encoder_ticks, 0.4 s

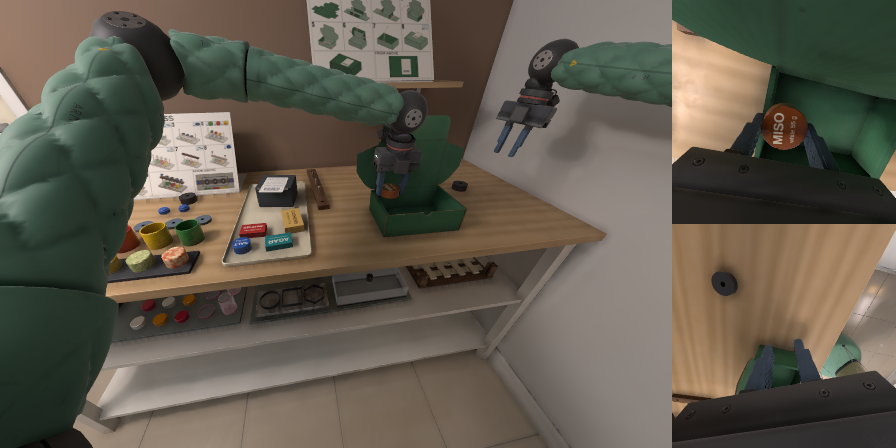R joints 117 43 -106 77 -66 94 -104, 892 -334 1042, -3 12 -99, -69 -72 -6, 29. L joints 120 23 -111 101 108 -78 91, 760 -18 950, 13 5 -99, 34 -94 -1, 55. Torso joints 461. Base. Camera 150 16 1238, 81 17 -57, 20 -98 0
3375,2542,841,2925,1301,3122,865,29,3415,2309,781,3194,3272,1165,3088,55,461,0,0,2048

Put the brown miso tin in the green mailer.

3376,2541,841,2926,1301,3123,866,29,3379,2183,793,3085,3278,1176,3109,52,460,0,0,2048
